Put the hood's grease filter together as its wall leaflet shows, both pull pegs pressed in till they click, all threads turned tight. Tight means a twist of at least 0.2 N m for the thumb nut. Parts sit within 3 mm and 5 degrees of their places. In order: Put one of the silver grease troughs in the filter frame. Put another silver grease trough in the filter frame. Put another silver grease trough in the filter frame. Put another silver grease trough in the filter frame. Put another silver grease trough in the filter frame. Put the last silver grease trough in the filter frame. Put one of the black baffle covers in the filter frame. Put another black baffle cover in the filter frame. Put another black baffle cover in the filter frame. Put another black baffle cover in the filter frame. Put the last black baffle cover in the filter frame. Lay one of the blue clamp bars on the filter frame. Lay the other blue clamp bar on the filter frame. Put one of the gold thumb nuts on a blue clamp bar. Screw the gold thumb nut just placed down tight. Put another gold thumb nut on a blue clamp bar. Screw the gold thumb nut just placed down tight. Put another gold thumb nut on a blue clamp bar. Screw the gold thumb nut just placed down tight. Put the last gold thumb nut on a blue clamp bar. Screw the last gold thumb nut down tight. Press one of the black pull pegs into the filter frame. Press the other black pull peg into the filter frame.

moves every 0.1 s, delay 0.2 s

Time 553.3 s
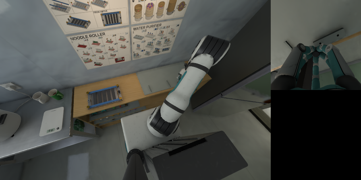C560 R617689388500600500545500411018t500484646i516495646m510514646r490514646l484495646e573556325

R432498483500485500500m487479485
R431498483500485501500
R432498483500485501500
R432498484500486501500
R432498484500486501500
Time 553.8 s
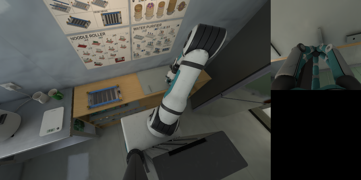C560 R583688380501600500567500425018t500484646i516495646m510514646r490514646l484495646e556545320

R432498484499485501500
R432498484499485501500
R432499484500485501500
R432499484500485501500
R432498484500486501500
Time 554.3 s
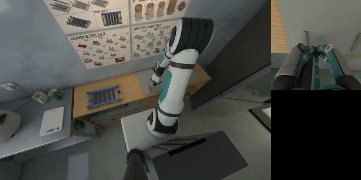C560 R546687373501600500584499446018t500484646i516495646m510514646r490514646l484495646e539540315

R432498484500486501500
R432498484500485501500
R432498485500485501500
R432498485500485501500
R431499485499485502500
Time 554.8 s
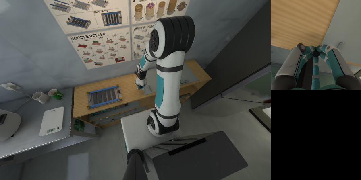C560 R513687365501600500595499469018t500484646i516495646m510514646r490514646l484495646e527539312

R431499485499485502500
R432498485500486501500
R432498485500486501500
R432498485499485501500
R432498485499485501500
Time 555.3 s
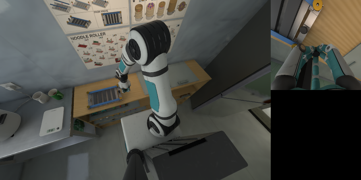C560 R476687357501600500600499496018t500484646i516495646m510514646r490514646l484495646e511541309

R431498485500485501500
R431498485500485502500
R432498485500486502500i478508486r515481485
R432498485500486501500
R432498485500485501500
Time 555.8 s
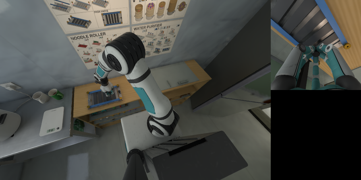C560 R436686349500600500596500526018t500484646i516495646m510514646r490514646l484495646e490550306

R432498484499485501500
R437497485499486501500
R445498487500488501500
R459498490500491501500
R473498493500494501500
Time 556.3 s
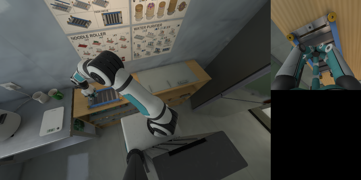C560 R403686342501600500587500549018t500484646i516495646m510514646r490514646l484495646e476562304

R486498496500497501500
R495499498
hold
hold
hold
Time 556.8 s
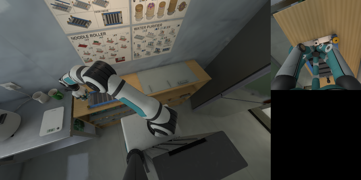C560 R389685339500600500582500557018t500484646i516495646m510514646r490514646l484495646e470570303

hold
Ri478509485m487479484
R503498500
hold
R503499500
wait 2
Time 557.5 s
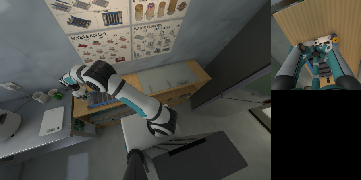C560 R390685339500600500582500557018t500484646i516495646m510514646r490514646l484495646e470570303

R500506500
R500515500
R501521499
R501521499
R501514499
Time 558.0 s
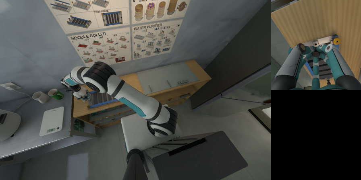C560 R390690340500600500582500557018t500484646i516495646m510514646r490514646l484495646e469572303

R501507499
R501502500
hold
hold
hold
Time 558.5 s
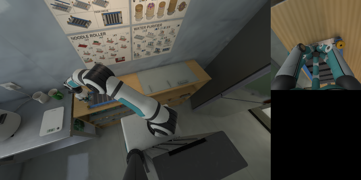C560 R390696340500600500582500557018t500484646i516495646m510514646r490514646l484495645e467576304

R501503499m487478484l520508487
R501506499
R501508500
R501509500
R502510499
R502511499
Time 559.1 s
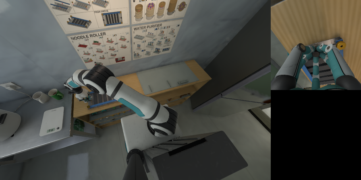C560 R389697340500600500582500557018t500484646i516495646m510514646r490514646l484495645e466577305

hold
Ri477507485m485481485l521506487
R502505500
R502501500
R502498500
R502496499
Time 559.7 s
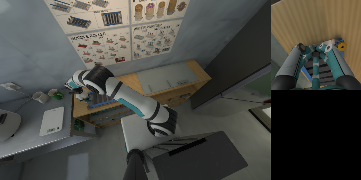C560 R389698340500600500582500557018t500484646i516494646m510514646r490514646l484495645e466577305

hold
R501496500
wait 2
R501498500t500509495i488504493m493489493r508490493l511504493
R501499499t500501500i499500500m500499500r500499500l501500500
Rt500499500i501500500m500501500r500501500l499500500
hold
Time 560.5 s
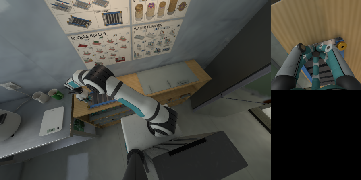C560 R390698339500600500582500557018t500483646i516494646m510514646r490514646l484495646e467577304

Rt500499499i500500499m500500499r500500499l500500499
Ri501500499m500500499r500500499l499500499
Rt500495499i505498499m503504499r497504499l496498499
Rt500493500i508497500m505506500r495506500l492497500
Rt500497500i503499500m502503500r498503500l497499501
Rt500496501i504499501m502503501r498503501l495499502
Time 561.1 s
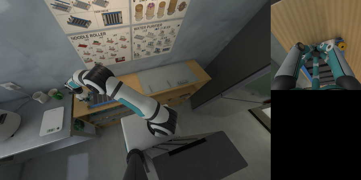C560 R390698339500600500582500557024t500480646i519494646m512517646r488516646l481494645e466577304

Rt500496500i503499500m502502500r498503500l497499501
hold
Rt500498500i502500500r499502500
Rm501501500
hold
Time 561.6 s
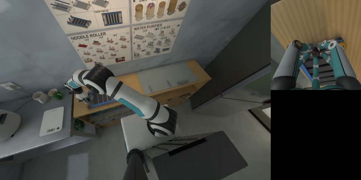C560 R390698339500600500582500557039t500472646i526491646m516522646r484522646l474491647e466577304

hold
R501494500
R501488499
R502479497
R503471494t500498500i503499500m501502500r498502500l497499500
R506464486t500494500i506498500m503505500r496505500l494498500
R508462477t500491500i509497500m505507500r495507500l491497500
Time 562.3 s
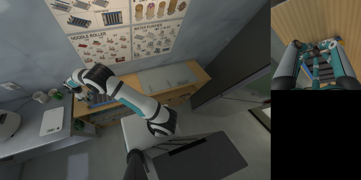C560 R390692339500600500582500557040t500472646i526492646m517523646r484523646l474491647e469572303

R510462470t500490500i510497500m507509500r494509500l490497500
R511464468t500491500i510497500m506508500r494508500l490497500
R509472475t500494500
R506482484
R503491492
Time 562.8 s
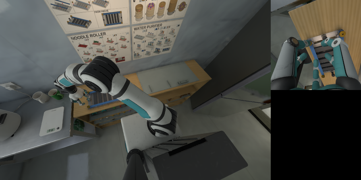C560 R394673326499600500582500557065t500459646i539488646m524533646r476533646l461488647e477557294

hold
hold
hold
hold
hold
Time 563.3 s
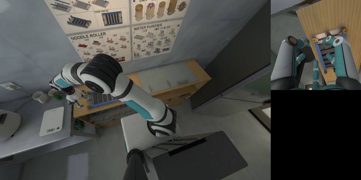C560 R394670323500600500582500557069t500457646i541487646m525534646r475535646l459487647e478555293

hold
hold
hold
hold
hold
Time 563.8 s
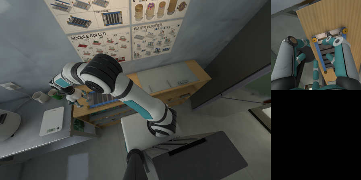C560 R394670323500600500582500557069t500457646i541487646m525534646r475535646l459487647e478555293

hold
hold
hold
hold
hold
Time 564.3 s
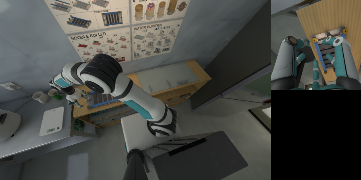C560 R394670323500600500582500557069t500457646i541487646m525534646r475535646l459487647e478555293

done
